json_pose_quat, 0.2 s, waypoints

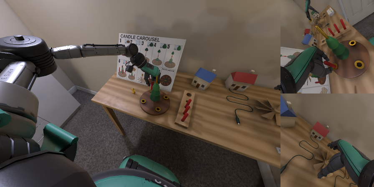R 583 -419 132, 0 -1 -100, 100 0 0, 96, tips 15 -12 123, 21 106 124, 4 107 125, -13 107 122, -28 104 102. L 521 136 82, 2 -4 -100, -17 98 -4, 13, tips 16 -27 124, 16 -65 125, 7 -45 67, -10 -42 58, -22 -41 54. Base. Head 23 42. Camera 138 32 473, 58 29 -76, 38 -92 -6
{"right": {"position": [0.583, -0.419, 0.132], "rotation": [0.002, 0.705, 0.709, -0.002], "gripper": 0.096, "thumb": [0.015, -0.012, 0.123], "index": [0.021, 0.106, 0.124], "middle": [0.004, 0.107, 0.125], "ring": [-0.013, 0.107, 0.122], "little": [-0.028, 0.104, 0.102]}, "left": {"position": [0.521, 0.136, 0.082], "rotation": [0.009, -0.088, 0.996, -0.021], "gripper": 0.013, "thumb": [0.016, -0.027, 0.124], "index": [0.016, -0.065, 0.125], "middle": [0.007, -0.045, 0.067], "ring": [-0.010, -0.042, 0.058], "little": [-0.022, -0.041, 0.054]}, "base": [0.000, 0.000, 0.000], "head": [0.399, 0.737]}

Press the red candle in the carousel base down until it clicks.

{"right": {"middle": [0.004, 0.106, 0.125]}, "left": {"position": [0.521, 0.136, 0.083], "rotation": [0.010, -0.088, 0.996, -0.025], "gripper": 0.011, "thumb": [0.015, -0.028, 0.124], "index": [0.015, -0.065, 0.125], "middle": [0.007, -0.042, 0.072], "ring": [-0.010, -0.040, 0.065], "little": [-0.021, -0.039, 0.058]}}
